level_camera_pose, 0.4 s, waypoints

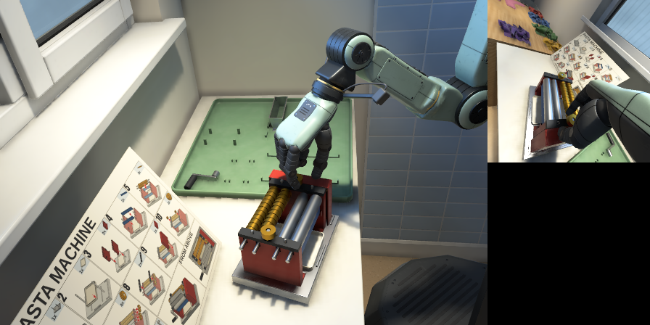R 66 562 705, 0 100 0, -86 -1 -51, 16, tips 21 33 148, 20 84 151, 8 52 90, -14 48 80. Base. Camera 720, -7 59 81, 99 11 0
R517641426500600500414499449016t500500500i500500500m500500500r500500500 B500500500

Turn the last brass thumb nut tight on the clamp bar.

R513641431500600500414500449016t498498500i499496499m500499500
